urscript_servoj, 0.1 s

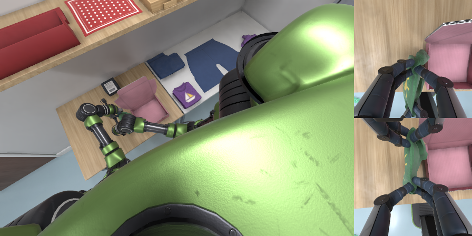R joints -49 3 101 12 -59 128, 435 153 1002, 42 0 -91, 0 -100 0, 0, tips 0 -7 144, 12 6 148, -12 7 148. L joints 0 6 100 40 -96 88, 540 154 1002, 21 0 -98, -8 -100 -2, 0, tips 0 11 146, 12 -5 147, -12 -3 148. Torso joints 793. Base. Camera 76 -27 1770, 26 -18 -95, -56 -83 0
servoj([-0.8632, 0.0492, 1.7561, 0.2017, -1.0273, 2.2365]) # right
rq_move(255) # right
set_thumb([0.000, -0.007, 0.144]) # right
set_index([0.012, 0.006, 0.148]) # right
set_middle([-0.012, 0.007, 0.148]) # right
servoj([0.0051, 0.1072, 1.7391, 0.6992, -1.6782, 1.5417]) # left
rq_move(255) # left
set_thumb([0.000, 0.011, 0.146]) # left
set_index([0.012, -0.005, 0.147]) # left
set_middle([-0.012, -0.003, 0.148]) # left
set_torso([0.793])
set_base([0.000, 0.000, 0.0000])

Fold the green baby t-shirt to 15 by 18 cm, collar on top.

servoj([-0.8637, 0.0483, 1.7579, 0.2011, -1.0273, 2.2374]) # right
set_thumb([0.000, 0.016, 0.131]) # right
set_index([0.012, -0.016, 0.136]) # right
set_middle([-0.012, -0.015, 0.135]) # right
servoj([0.0047, 0.1074, 1.7388, 0.6993, -1.6771, 1.5411]) # left
set_thumb([0.000, -0.017, 0.130]) # left
set_index([0.012, 0.016, 0.136]) # left
set_middle([-0.012, 0.019, 0.135]) # left
set_base([0.000, 0.000, 0.0002])
